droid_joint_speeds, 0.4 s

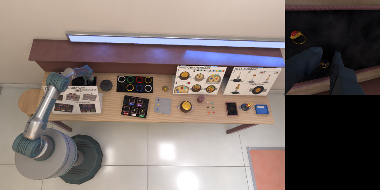R joints 14 72 72 26 39 -22, 678 -97 19, 6 26 -96, 21 94 27, 20. Torso joints 312. Base. Camera -13 -637 1630, 36 0 -93, 11 -99 4

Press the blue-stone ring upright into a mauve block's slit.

[0.02, 0.01, -0.01, 0.08, 0.04, -0.09, 0.81, 0.000, 0.000, 0.000, 0.000]
